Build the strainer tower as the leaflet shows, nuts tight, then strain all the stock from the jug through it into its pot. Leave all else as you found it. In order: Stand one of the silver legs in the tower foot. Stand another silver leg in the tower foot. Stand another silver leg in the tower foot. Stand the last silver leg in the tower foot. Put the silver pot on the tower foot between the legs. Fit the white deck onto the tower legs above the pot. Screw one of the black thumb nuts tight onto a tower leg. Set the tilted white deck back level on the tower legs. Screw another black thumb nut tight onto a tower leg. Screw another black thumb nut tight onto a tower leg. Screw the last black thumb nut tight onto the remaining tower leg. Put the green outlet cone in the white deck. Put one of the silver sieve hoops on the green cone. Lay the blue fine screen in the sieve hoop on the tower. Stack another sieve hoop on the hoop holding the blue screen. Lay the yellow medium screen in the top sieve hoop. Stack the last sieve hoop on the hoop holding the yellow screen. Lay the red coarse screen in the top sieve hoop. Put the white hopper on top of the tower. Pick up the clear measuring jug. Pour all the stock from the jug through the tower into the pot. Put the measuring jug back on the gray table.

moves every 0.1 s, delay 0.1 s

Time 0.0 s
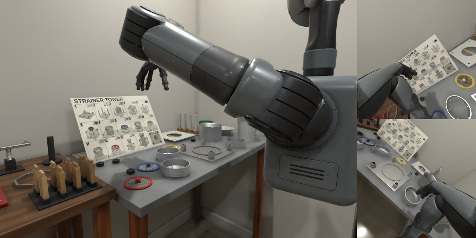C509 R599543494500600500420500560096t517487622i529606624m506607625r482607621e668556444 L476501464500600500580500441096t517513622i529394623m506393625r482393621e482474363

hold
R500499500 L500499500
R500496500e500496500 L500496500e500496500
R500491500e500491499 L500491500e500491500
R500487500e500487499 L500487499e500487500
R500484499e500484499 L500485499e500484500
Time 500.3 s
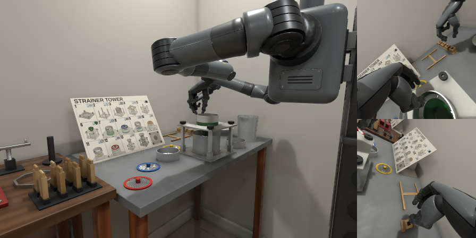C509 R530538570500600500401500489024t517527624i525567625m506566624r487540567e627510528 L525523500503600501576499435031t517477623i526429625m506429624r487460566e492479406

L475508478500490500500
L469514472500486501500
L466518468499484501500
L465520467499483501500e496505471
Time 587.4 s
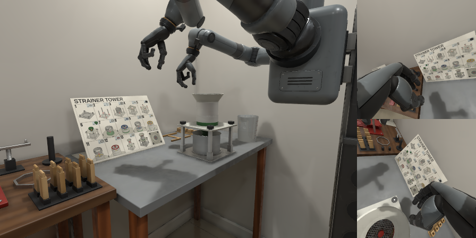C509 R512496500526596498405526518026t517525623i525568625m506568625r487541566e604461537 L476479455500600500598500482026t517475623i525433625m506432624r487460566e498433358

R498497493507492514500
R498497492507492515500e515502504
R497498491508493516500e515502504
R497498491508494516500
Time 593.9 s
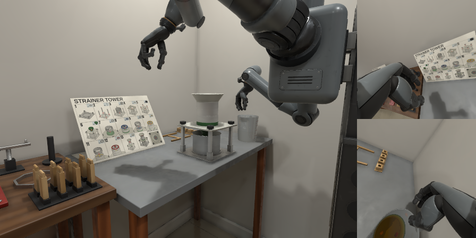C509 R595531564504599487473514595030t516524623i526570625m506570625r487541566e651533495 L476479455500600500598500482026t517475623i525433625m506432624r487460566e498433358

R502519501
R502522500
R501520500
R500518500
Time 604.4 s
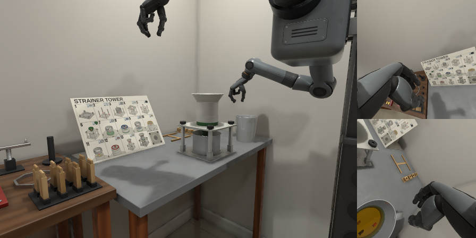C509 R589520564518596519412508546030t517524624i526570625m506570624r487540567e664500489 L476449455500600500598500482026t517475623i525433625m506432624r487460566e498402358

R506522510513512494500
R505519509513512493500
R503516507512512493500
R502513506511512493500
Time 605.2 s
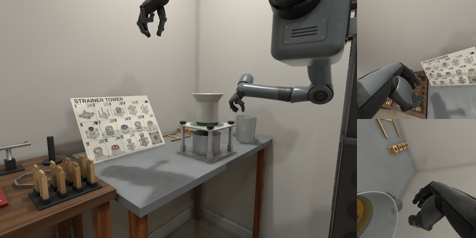C509 R593535572548579538436502577030t517524624i526570625m506570624r487540567e655506481 L476449455500600500598500482026t517475623i525433625m506432624r487460566e498402358

R497504504508512490500
R497502504507512489500
R498501504506513489500
R497501503506513489500
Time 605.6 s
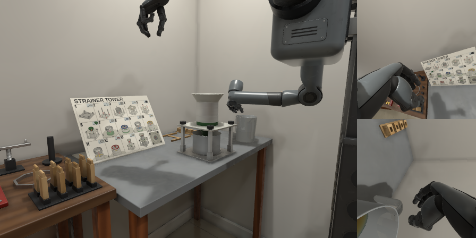C509 R592536574569564534455501589030t517524624i526570625m506570624r487540567e642509486 L476449455500600500598500482026t517475623i525433625m506432624r487460566e498402358

R497502503506512488500
R497502503505512488500
R498501503504512488500
R498501502503512488500
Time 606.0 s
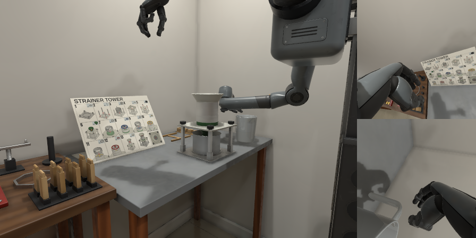C509 R592537575583550526470500595030t517524624i526570625m506570624r487540567e634508491 L476449455500600500598500482026t517475623i525433625m506432624r487460566e498402358

R498502502503511488500
R499502501502510489500
R500502501501507492500
R500501501501505494500
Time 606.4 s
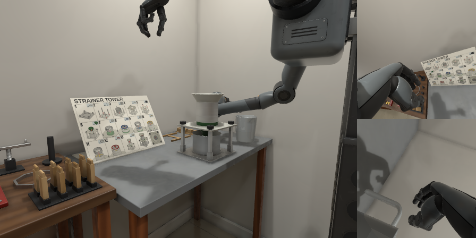C509 R592537575594533512487500599030t517524624i526570625m506570624r487540567e622506496 L476449455500600500598500482026t517475623i525433625m506432624r487460566e498402358

hold
hold
hold
hold
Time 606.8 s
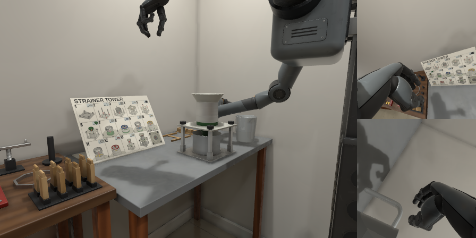C509 R592537576596528508492500600030t517524624i526570625m506570624r487540567e619505497 L476449455500600500598500482026t517475623i525433625m506432624r487460566e498402358

hold
Rt504502500i500504500
Rt527514498i502522500m500513504r500499506
Rt547534486i505548491m500539503r500509533
Rt547552470i506557480m500568487r497550552
Rt523560457i505546477m500565476r492593531
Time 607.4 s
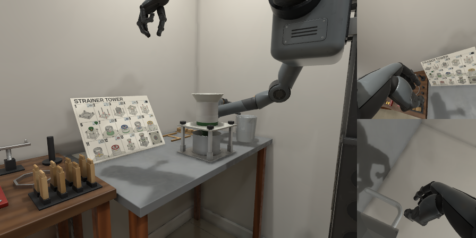C509 R592537576596528508491500600037t544536622i528592625m506585629r487539577e619505497 L476449455500600500598500482026t517475623i525433625m506432624r487460566e498402358

Rt494551462i503527480m500542476r491594497
Rt484530478m500517486r494559477
Rt491510494i500502498
Rt497502499i498484510m500492506r500501498
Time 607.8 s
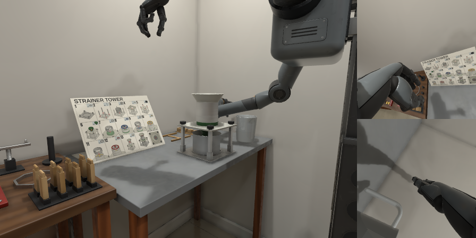C509 R592537576596528508491500600029t564600576i533640600m506650605r479639603e619505497 L476449455500600500598500482026t517475623i525433625m506432624r487460566e498402358

Rt503497502i496460513m500467515r502480512
Rt504496503i495449505m500447511r504455514
Rt505495503i496460495m500451501r505446504
Rt504495503i498481494m500469495r504458494
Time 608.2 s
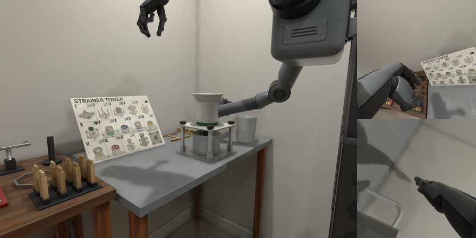C509 R592537576596528508491500600000t563599577i529602612m506618618r481621611e619505497 L476449455500600500598500482026t517475623i525433625m506432624r487460566e498402358

Rt503497501i499493496
Rm500493497
Rt501500500
R501506499m500498498
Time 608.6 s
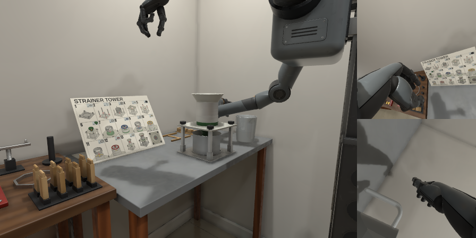C509 R592537576596528508491500600000t567595579i527582605m506587613r484580605e619505497 L476449455500600500598500482026t517475623i525433625m506432624r487460566e498402358

R502517498
R503527497
R505532495
R507532494499500500500
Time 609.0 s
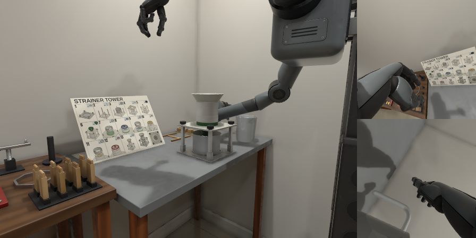C509 R592544575596528508492500600000t567595579i527581605m506585611r484579605e617505496 L476449455500600500598500482026t517475623i525433625m506432624r487460566e498402358

R508527494
R509522493
R511518491
R511515491
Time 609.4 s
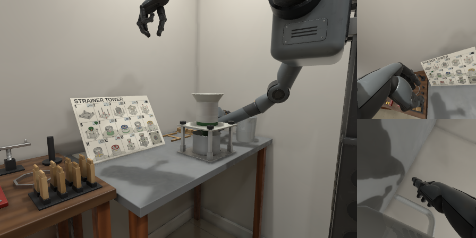C509 R596556572596527508492500600000t567595579i527581605m506585611r484579605e616506494 L476449455500600500598500482026t517475623i525433625m506432624r487460566e498402358

R512511491
R510506493
hold
R501500499
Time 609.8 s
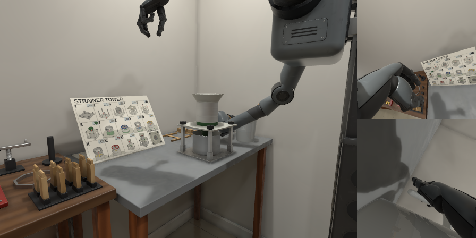C509 R600561569596528508492500600000t567595579i527581605m506585611r484579605e620508492 L476449455500600500598500482026t517475623i525433625m506432624r487460566e498402358

hold
hold
hold
Ri499492497m500492496r501492497 L502505508500500496500
Ri499487493m500486492r501486493 L504510518501500492500
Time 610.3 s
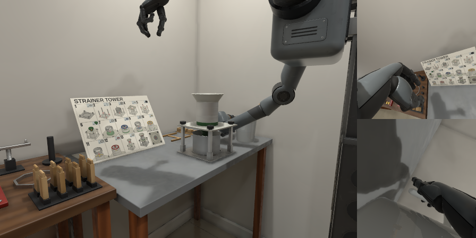C509 R601561568596528508492500600000t567595579i527580604m506583610r484578605e620508491 L477450456502600500598498482026t517475623i525433625m506432624r487460566e498402359

Ri499487493m500486492r501487492 L506515528503500489500
Ri499489492m500487491r501488491 L507519535503500487500
Ri499490491m500489490r501490490 L508521538503500485500
Ri499491491m500490490r501491490 L508522540504500484500
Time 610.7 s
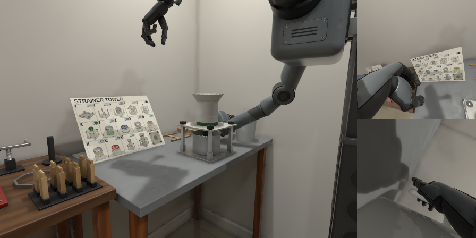C509 R600561568596528508492500600000t567595579i526565595m506567600r485562595e620508491 L480457469519598503597482481026t517475623i525433625m506432624r487460566e495403367

R500500500i500500501m500492489r500493489 L509523540505500484500e493509533
Rm500493489r500494489 L509523539505500484500
Rm500493489r500494489 L508521537504500486500
Ri500502501m500493488r500493489 L507519533503500488500
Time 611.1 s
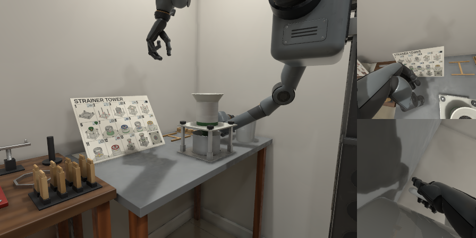C509 R601561568596528508492500600000t567595579i526563594m506556586r486553581e620508491 L485466486542590508589460480026t517475623i525433625m506432624r487460566e491408382

Rm500495492r500494488 L506514525503500490500
Ri500498498m500501500r500499499 L504510516503500493500
Rm500500499r500500499 L502505508
Ri500497497m500500498r500500499
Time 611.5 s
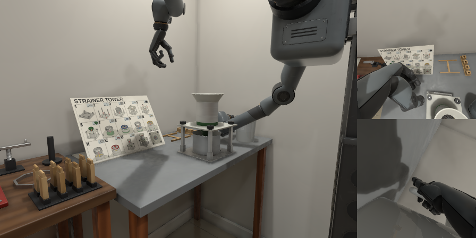C509 R601561569596528508492500600000t567595579i526563594m506552579r486547571e620508491 L488472496554583511583449478026t517475623i525433625m506432624r487460566e490413392

Ri500496496m500499497r500500498
Ri500496495m500499496r500500498 L500499500500500500500
Ri500496495r500500498
Ri500497496m500499496r500500497
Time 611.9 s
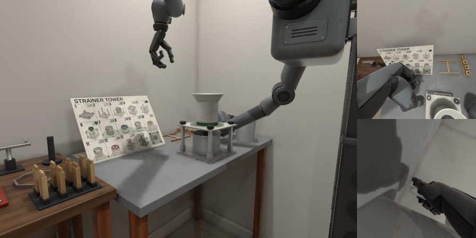C509 R600561568596528508492500600000t567595579i526558588m506551575r486547569e620508492 L488472497554583511583449478026t517475623i525433625m506432624r487460566e490414393

Ri500497496m500499496r500500497 L500500499
Ri500497496m500499496r500500497
Ri500497496m500500496r500500497
Ri500498496m500500496r500500497
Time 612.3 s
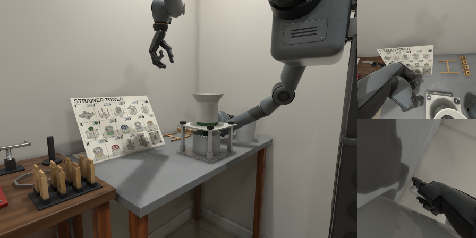C509 R600561568596528508492500600000t567595579i525555584m506549571r486547566e620508491 L488472496554583511583449478026t517475623i525433625m506432624r487460566e490414393

Ri500498496m500500496r500500497
Ri500498496m500500496r500500497
Ri500498496m500500496r500500497
Ri500498496m500500496r500500497
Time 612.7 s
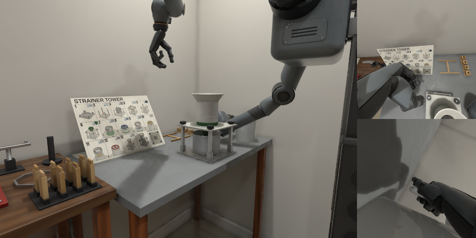C509 R600561568596528508492500600000t567595579i525552581m506548567r486548562e620508491 L488472496554583511583449478026t517475623i525433625m506432624r487460566e490414393

Ri500498496m500500496
Ri500498496m500501496r500501497
Ri500499496m500501496r500501497
Ri500499496
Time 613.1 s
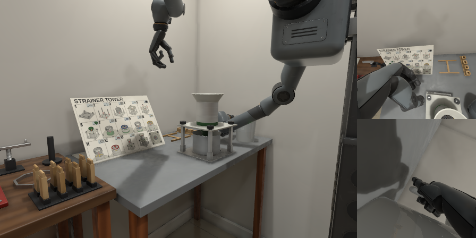C509 R600561568596528508492500600000t567595579i525549577m506548563r486547560e620508491 L488472496554583511583449478026t517475623i525433625m506432624r487460566e490414393

Ri500499496m500501496r500501497
Ri500499496
Ri500499496m500501496r500501497
Ri500499496
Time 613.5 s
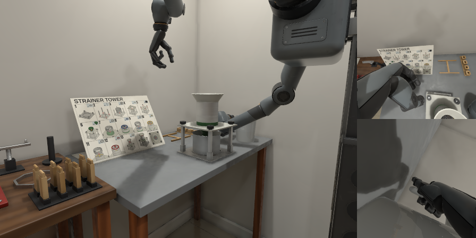C509 R600561568596528508492501600000t567595579i525548572m506547560r486546559e620508491 L488472496554583511583449478026t517475623i525433625m506432624r487460566e490414393

Ri500499496m500501496r500501497
Ri500500496
Ri500500496m500501496r500501497
Ri500500496r500501497
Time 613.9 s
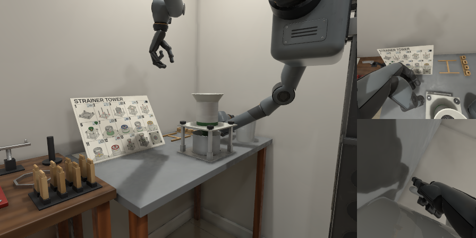C509 R601561568596528508492501600000t567595579i525547569m506546558r486546558e620508491 L488472496554583511583449478026t517475623i525433625m506432624r487460566e490414393

Ri500500496m500501496
R500496500i500500496r500501497
R499492500i500500496r500501497
R499488500m500502496r500501497
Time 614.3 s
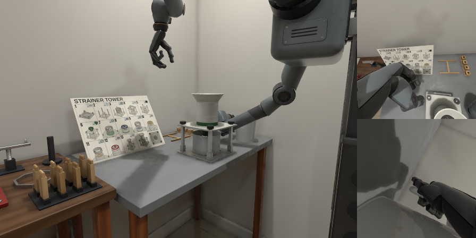C509 R601560568596528508492501600000t568595579i525546567m506545556r486545556e621508491 L488472496554583511583449478026t517475623i525433625m506432624r487460566e490414393

R500485500i500500496m500502497r500501497
R500485500
R499486499i500500496r500502497
R499491499r500502497
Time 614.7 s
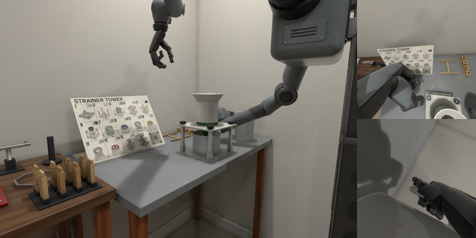C509 R601555569596527508492499600000t567596578i525545565m506544554r486543554e623508491 L488472497554583511583449478026t517475623i525433625m506432624r487460566e490414393

Ri500500496
Rr500502497
hold
Ri500500496r500502497
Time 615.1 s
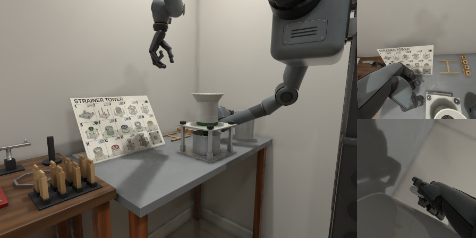C509 R600554568596527508492499600000t567596578i525545564m506544554r486543552e624508491 L487472497554583511583449478026t517475623i525433625m506432624r487460566e490414393

R500498499498500501500
Rr500502497
hold
R500498500
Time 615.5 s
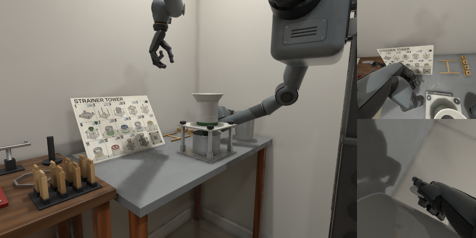C509 R600554568596527508492499600000t567596578i525545564m506544554r486542550e624508491 L488472496554583511583449478026t517475623i525433625m506432624r487460566e490414393

R500492500497500501500r500502497
R499483499
R499474498498498501500
R498466497499495501500i500501496
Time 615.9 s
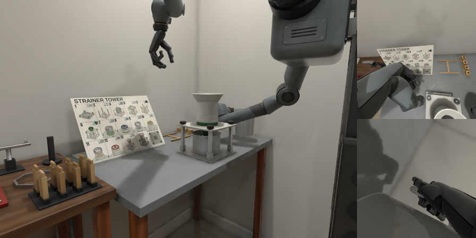C509 R600547568596528509490501600000t567596578i525545563m506544554r486542549e627509491 L487472497554583511583449478026t517475623i525433625m506432624r487460566e490414393

R496459495500491501500r500502497
R493452493500488501500
R491449490500486501500
R489448488500486501500
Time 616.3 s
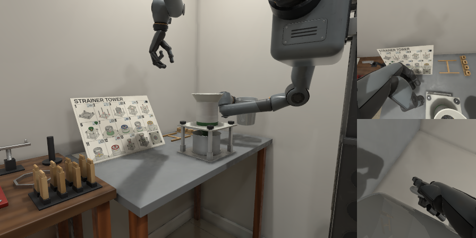C509 R598530567593529523476499597000t567596578i525545563m506544554r486542549e635509489 L488472497554583511583449478026t517475623i525433625m506432624r487460566e490414393

R486450486499486501500
R484450484499485501500
R482453482500485501500
R481454480500486502500e506497505
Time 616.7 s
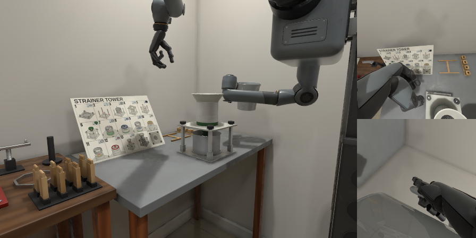C509 R592509561585530544455497589000t567596578i525545563m506544553r486542549e643508488 L488472497554583511583449478026t517475623i525433625m506432624r487460566e490414393

R479456477499486502500
R476458475499486501500
R474462473500486501500
R473464471499485501500
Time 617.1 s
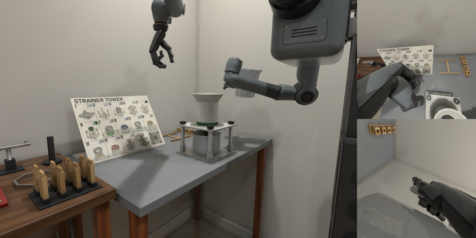C509 R582491552572531562437494577000t567596578i525545563m506544553r486542549e644507490 L488472497554583511583449478026t517475623i525433625m506432624r487460566e490414393

R472467469499485501500e480506491
R472470467499486502500e476508488
R471472465499486502500e475505495
R470474465499486501500e474501506
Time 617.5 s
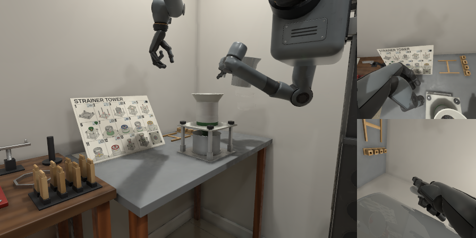C509 R570477538555533577421491561000t567596578i525545563m506544553r486542548e636509487 L488472496554583511583449478026t517475623i525433625m506432624r487460566e490414393

R469478464499485501500e474498507
R468482463498485501500e472500502
R468484461498485501500e471501496
R469486460498486501500
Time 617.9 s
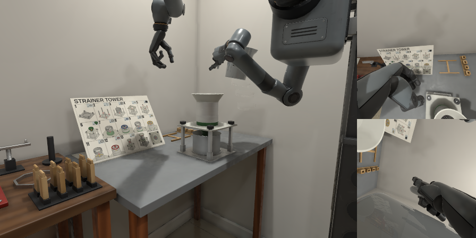C509 R555468523536534587410488541000t567596578i525545563m506544553r486542548e625509489 L488472497554583511583449478026t517475623i525433625m506432624r487460566e490414393

R468489459498485501500
R468492460498485501500
R469495460498485501500
R470498460498485501500
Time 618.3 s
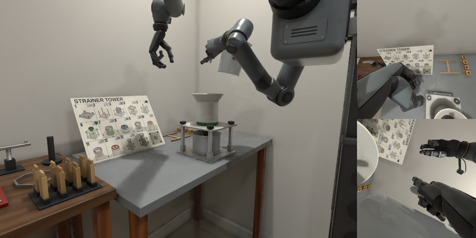C509 R541464505515535593403486521000t567596578i525545563m506544553r486542548e614509485 L487472496554583511583449478026t517475623i525433625m506432624r487460566e490414393

R470500459498485501500
R471501458498485500500
R471504458498485500500e486498493
R472506459498485501500e489498495
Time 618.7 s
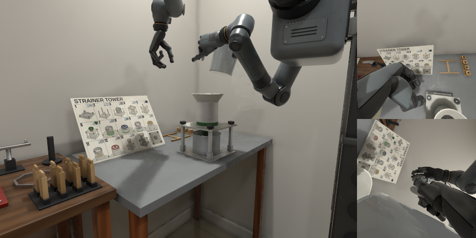C509 R525465485490536593402483496000t567596578i525545563m506544553r486542548e606508480 L487472496554583511583449478026t517475623i525433625m506432624r487460566e490414393

R473509459498485500500
R473511460498485500500
R474513460498485500500
R475515459498485500500
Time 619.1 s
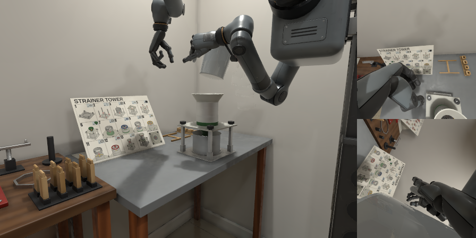C509 R514469469471536589405481477000t567596578i525545563m506544553r486542548e603507478 L487472496554583511583449478026t517475623i525433625m506432624r487460566e490414393

R476518460498485500500
R476521461498484500500
R477523462497484500500
R479526464497485499500
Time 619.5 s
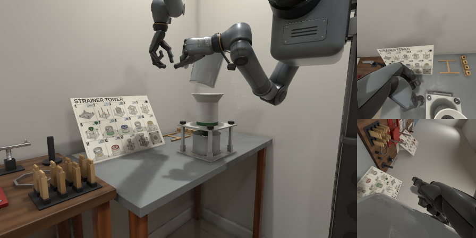C509 R502477451451537579413478457000t567596578i525545563m506544553r486542548e602507476 L487472496554583511583449478026t517475623i525433625m506432624r487460566e490414393

R482529467498485499500
R484531470498485499500
R489531478498487499500
R494530486499489499500
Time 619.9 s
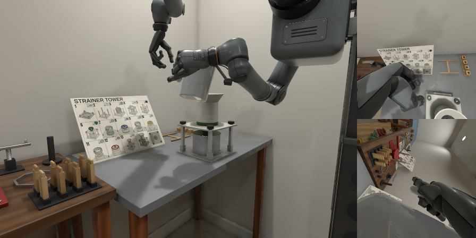C509 R494490436435538566424476439000t567596578i525545563m506544553r486542548e602507477 L487472496554583511583449478026t517475623i525433625m506432624r487460566e490414393

R499527496499491499500e507500516
R503524503499493499500
R506518508499494499500
R507512510499495498500
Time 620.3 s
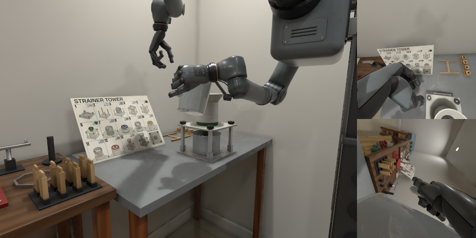C509 R493501434427538557432475431000t567596578i525545563m506544553r486542548e606507483 L487472496554583511583449478026t517475623i525433625m506432624r487460566e490414393

R505506507500497498500
R502501503501499498500
hold
R500499499502500497500
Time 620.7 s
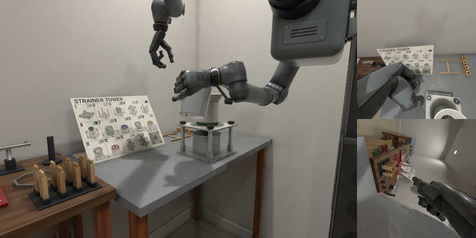C509 R495504437425538554435475428000t567596578i525545563m506544553r486542548e610507488 L487472496554583511583449478026t517475623i525433625m506432624r487460566e490414393

R501499499
hold
hold
hold
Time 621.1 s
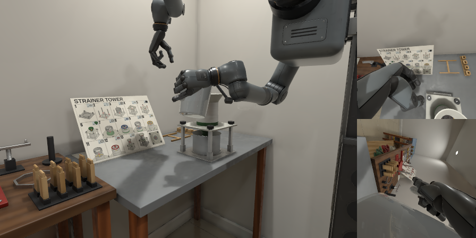C509 R495504436426539554435476428000t567596578i525545563m506544553r486542548e609507488 L487472496554583511583449478026t517475623i525433625m506432624r487460566e490414393

hold
hold
hold
R501499500501500498500
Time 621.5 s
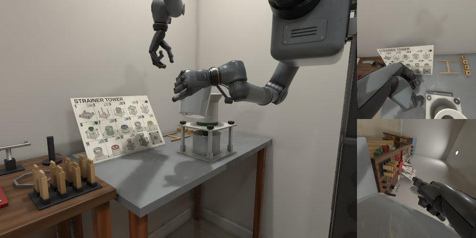C509 R495504436426539554435476428000t567596578i525545563m506544553r486542548e609507488 L487472496554583511583449478026t517475623i525433625m506432624r487460566e490414393

hold
hold
hold
hold
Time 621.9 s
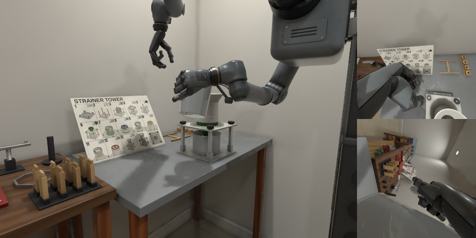C509 R495504436426539554435477428000t567596578i525545563m506544553r486542548e609507488 L487472496554583511583449478026t517475623i525433625m506432624r487460566e490414393

hold
hold
hold
hold
